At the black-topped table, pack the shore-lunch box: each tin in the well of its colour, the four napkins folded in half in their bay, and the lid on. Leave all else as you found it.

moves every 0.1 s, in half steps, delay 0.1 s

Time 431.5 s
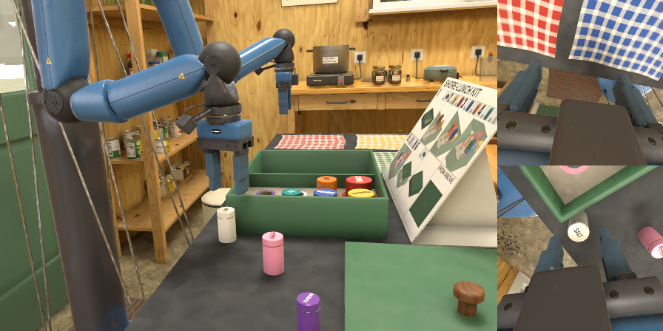C515 R485567436501600500586499448049e409522455 L527555606500600500480500402094e460519570

R495568496
R500558500
R500538500
R500518500
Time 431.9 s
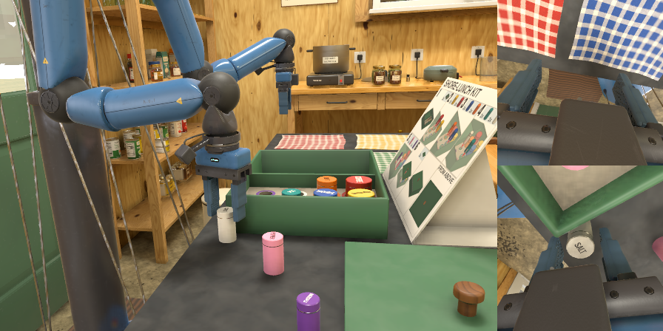C515 R484580435500600500585500448049e407521456 L528555606500600500480500402094e460519570

hold
hold
R500498500500500500494
R500500500
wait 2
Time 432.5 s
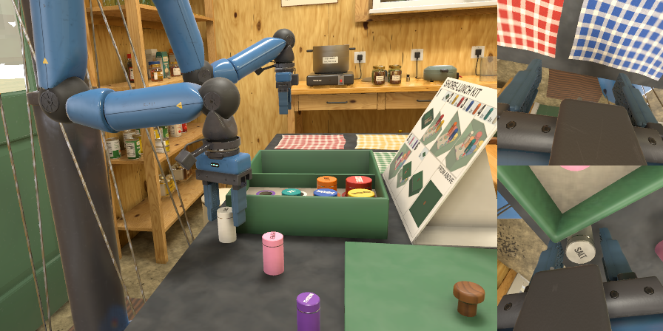C515 R484581435500600500585500448049e407521456 L528555606500600500480500402094e460519569

hold
R500498500500500500494
hold
R500500500500500500494
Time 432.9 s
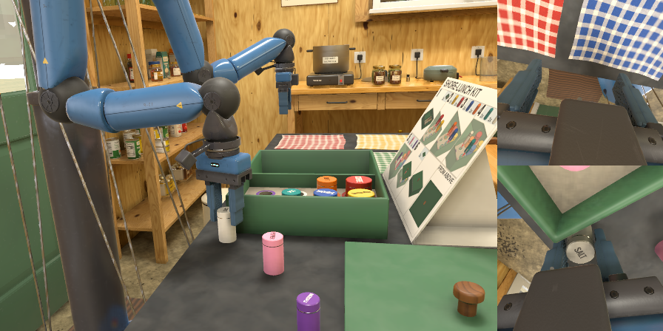C515 R484581435500600500585500448037e407521456 L528555606500600500480500402094e460519569

hold
R500500500500500500494
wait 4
R500480500
R500454500
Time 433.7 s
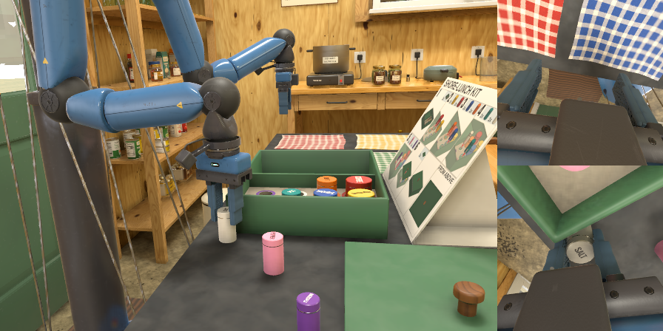C515 R484581435500600500585500448033e407521456 L528555606500600500480500402094e460519569

R500428500
R500414500
R503422505500500500500
R508442509
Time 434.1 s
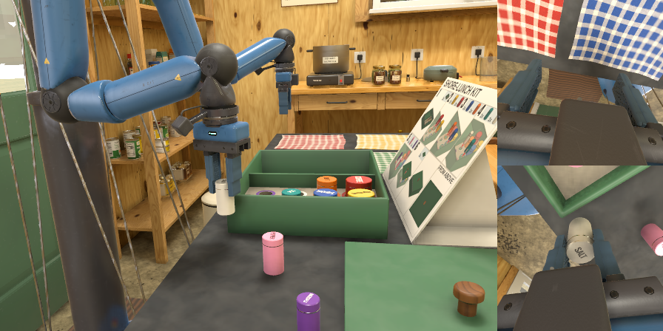C515 R484565435500600500585500448033e408521456 L528555606500600500480500402094e460519569

R519466519500502500500
R532482531500506500500
R548494549500508500500
R562498563502508501500
